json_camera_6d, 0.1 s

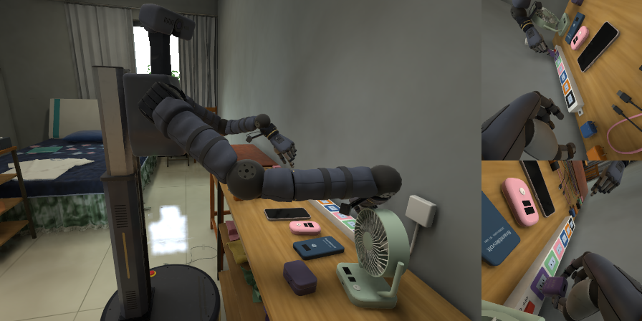R 384 182 712, 49 80 35, -22 -27 94, 12, tips 15 32 123, 15 74 124, 7 45 62, -10 43 56, -22 42 51. L 214 13 1082, 43 79 44, -41 -26 87, 27, tips 15 -17 125, 15 -76 125, 7 -43 74, -10 -40 66, -22 -39 59. Base. Camera 442, 3 -96 -28
{"right": {"position": [0.384, 0.182, 0.712], "rotation": [-0.842, 0.538, -0.044, -0.224, -0.274, 0.935], "gripper": 0.012, "thumb": [0.015, 0.032, 0.123], "index": [0.015, 0.074, 0.124], "middle": [0.007, 0.045, 0.062], "ring": [-0.010, 0.043, 0.056], "little": [-0.022, 0.042, 0.051]}, "left": {"position": [0.214, 0.013, 1.082], "rotation": [-0.804, 0.558, -0.208, -0.408, -0.262, 0.874], "gripper": 0.027, "thumb": [0.015, -0.017, 0.125], "index": [0.015, -0.076, 0.125], "middle": [0.007, -0.043, 0.074], "ring": [-0.010, -0.040, 0.066], "little": [-0.022, -0.039, 0.059]}, "base": [0.000, 0.000, 0.000]}

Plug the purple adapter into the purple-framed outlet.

{"right": {"position": [0.384, 0.180, 0.712], "rotation": [-0.841, 0.539, -0.044, -0.224, -0.274, 0.935], "gripper": 0.000, "thumb": [0.021, 0.071, 0.102], "index": [0.026, 0.018, 0.093], "middle": [0.007, 0.045, 0.062], "ring": [-0.011, 0.043, 0.056], "little": [-0.021, 0.041, 0.051]}, "left": {"position": [0.214, 0.012, 1.082], "rotation": [-0.803, 0.558, -0.208, -0.408, -0.262, 0.875], "gripper": 0.027, "thumb": [0.015, -0.018, 0.125], "index": [0.015, -0.076, 0.125], "middle": [0.007, -0.043, 0.074], "ring": [-0.010, -0.040, 0.066], "little": [-0.022, -0.039, 0.059]}, "base": [0.000, 0.000, 0.000]}
